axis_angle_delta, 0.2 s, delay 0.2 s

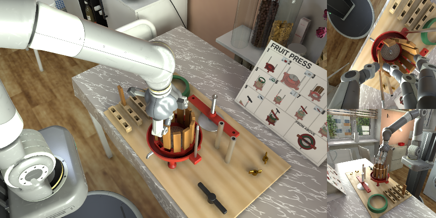R 455 -7 234, 8 6 -100, 74 67 10, 5, tips 0 -17 175, 30 95 177, 0 12 178, -30 95 176. Camera 265 -472 899, 24 60 -76, 90 -42 -5

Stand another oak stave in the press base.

position: -0.1 0.0 -0.9; rotation: -0.95 -0.31 -0.01 0.5; gripper: 0.0; thumb: 0.0 1.8 -0.8; index: 0.0 0.0 0.0; middle: 0.0 -2.7 -1.5; ring: 0.0 0.0 0.0
